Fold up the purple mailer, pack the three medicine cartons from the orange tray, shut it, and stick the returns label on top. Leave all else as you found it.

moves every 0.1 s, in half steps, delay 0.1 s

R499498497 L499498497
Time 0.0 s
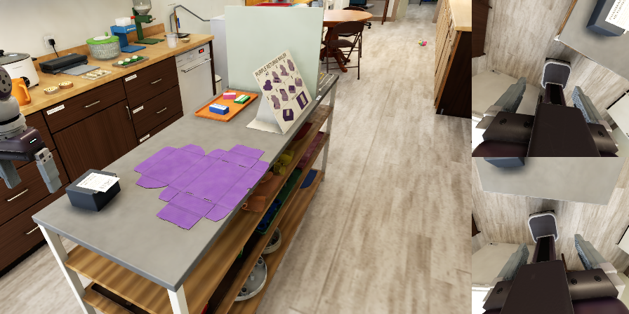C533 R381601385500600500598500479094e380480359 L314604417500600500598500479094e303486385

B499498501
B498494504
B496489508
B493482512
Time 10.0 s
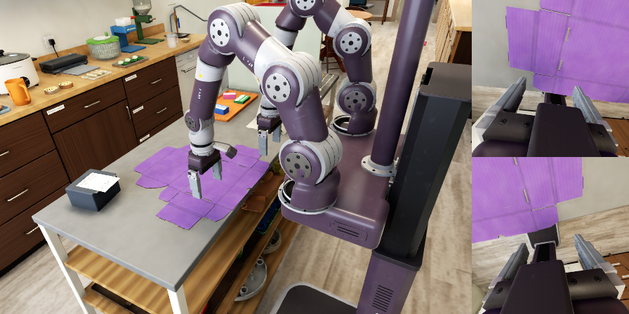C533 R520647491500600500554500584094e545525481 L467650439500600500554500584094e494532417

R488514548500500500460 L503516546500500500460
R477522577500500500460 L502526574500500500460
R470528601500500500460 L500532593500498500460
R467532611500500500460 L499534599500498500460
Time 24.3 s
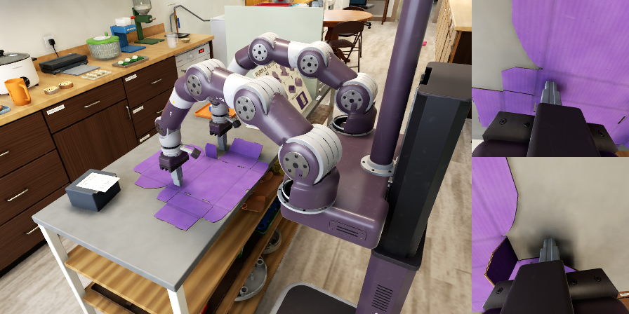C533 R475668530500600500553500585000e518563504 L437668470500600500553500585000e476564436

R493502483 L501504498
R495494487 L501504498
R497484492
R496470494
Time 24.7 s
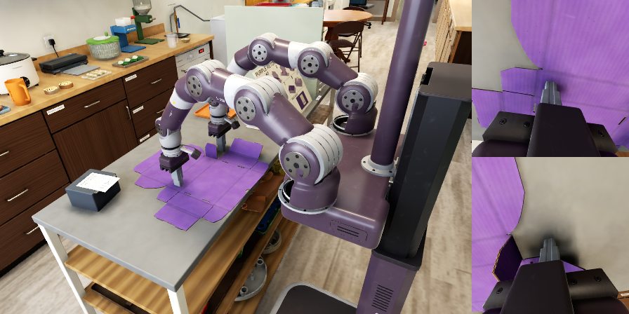C533 R474668527500600500553500585000e518563502 L437669470500600500553500585000e476565436

R494462490
R490456484
R486456478
R482460472
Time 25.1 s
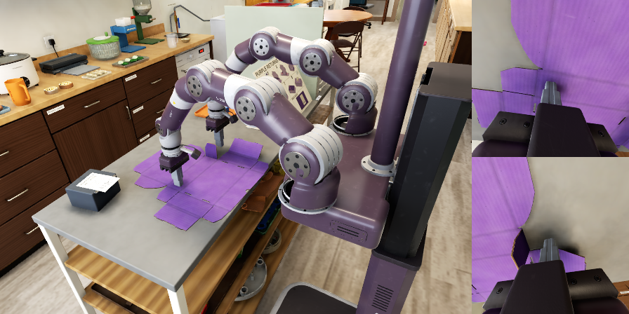C533 R472660525500600500553500585000e519558500 L437669470500600500553500585000e476565436

R479468466
R480484464
R481500466
R479508466
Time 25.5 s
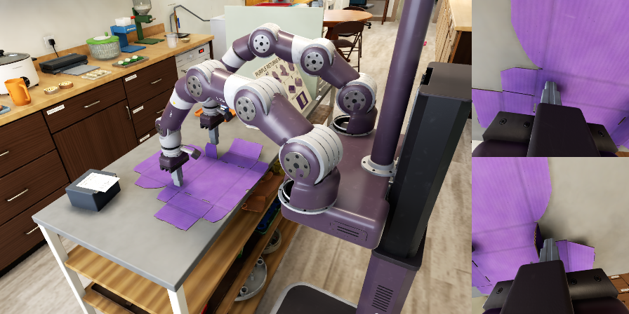C533 R468655518500600500553500585000e518555496 L437669470500600500553500585000e476565436

R476510462
R475516459
R476526462
R481540466
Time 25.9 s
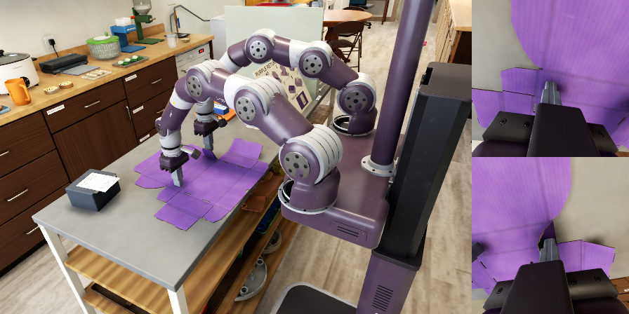C533 R462658510500600500553500585000e514558491 L437669470500600500553500585000e476565436

R483550470
R492540480
R494522488
R488502479
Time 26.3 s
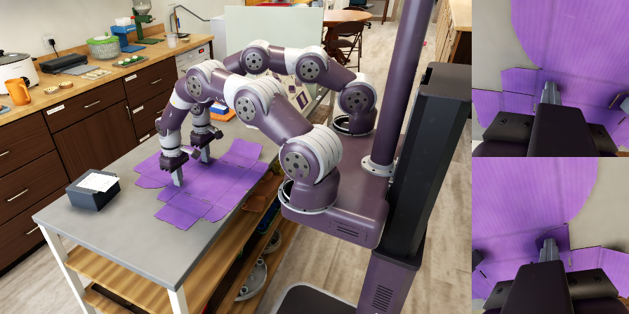C533 R459666505500600500553500585000e510565489 L437669470500600500553500585000e476564436

R478490463
R475482459
R480476468
R489482481 L501492498
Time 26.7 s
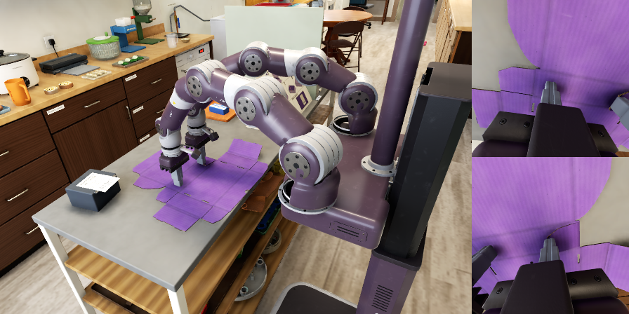C533 R455664498500600500553500585000e509566485 L437669470500600500553500585000e476565436

L497480492
R503496499 L478476463
L457482431
L448486413
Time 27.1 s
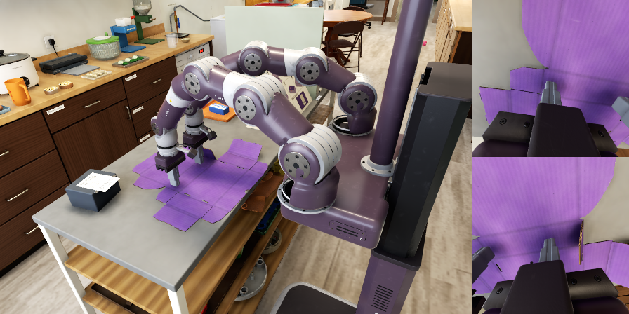C533 R454662497500600500553500585000e509565484 L434665465500600500553500585000e475562434

L445488410
L452488424
L465490443
L481494469
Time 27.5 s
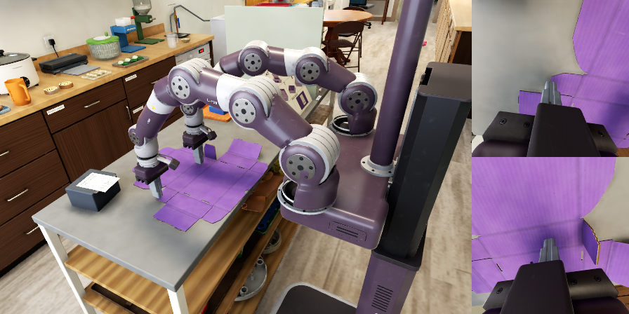C533 R454662497500600500553500585000e509565484 L423663447500600501553499585000e469560423

hold
hold
hold
hold
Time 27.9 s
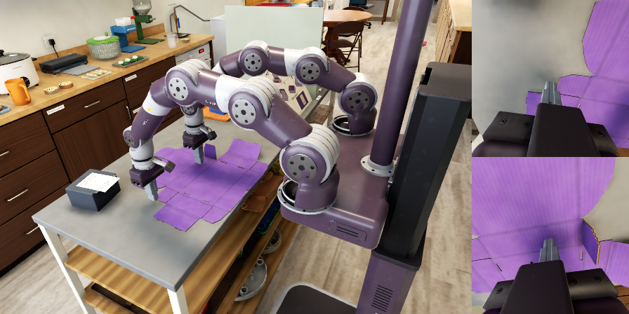C533 R454662497500600500553500585000e509565484 L421663445500600500553500585000e468560421

hold
L504498502
R504498502
hold
hold
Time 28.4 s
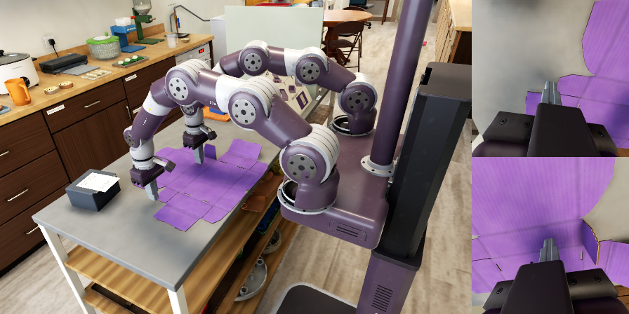C533 R454662497500600500553500585000e509565484 L421663445500600500553500585000e468560421

hold
R517512524 L505514503
R530524548 L507528503
R530524548 L508526506
R523516535 L507514508
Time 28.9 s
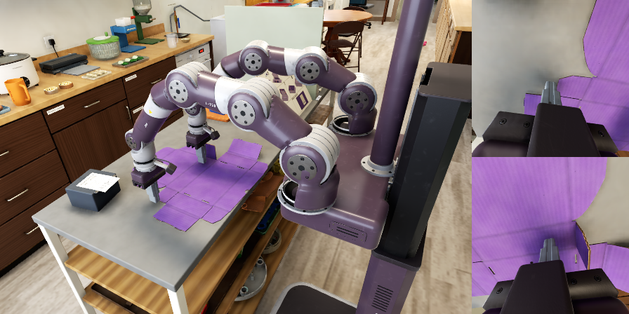C533 R457665502500600500553500585000e510565487 L422666446500600500553500585000e467562422

R514510518 L508510506
R507506503 L506506505
R503506499 L507504508
R503506499 L508500511
